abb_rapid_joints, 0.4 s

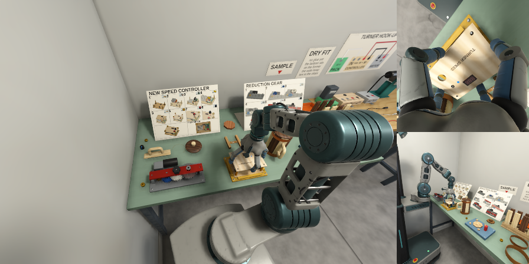R joints 91 -73 1 130 0 50 -7, 318 -251 76, -1 1 -100, 98 -19 -1, 106, tips 0 -63 157, 86 0 157, 0 62 158, -85 0 157. Torso joints 575. Base. Camera 15 133 699, 65 -26 -71, -37 -93 0
MoveAbsJ [91.4,-73.0,0.8,130.2,-0.5,49.9,-7.1], vmax, fine, tool0;
g_MoveTo 106.1;
Set_thumb [0.0,-63.2,157.2];
Set_index [85.6,0.0,157.2];
Set_middle [0.0,61.9,157.6];
Set_ring [-85.0,0.0,157.1];
Set_torso [574.8];
Set_base [0.0,0.0,0.0];

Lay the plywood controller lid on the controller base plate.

MoveAbsJ [91.3,-72.9,1.9,131.1,-0.4,47.8,-7.1], vmax, fine, tool0;
g_MoveTo 91.4;
Set_thumb [0.0,-46.2,156.1];
Set_index [57.5,-5.0,161.2];
Set_middle [0.0,38.2,154.7];
Set_ring [-57.0,-5.0,161.1];
Set_base [0.2,0.0,0.0];
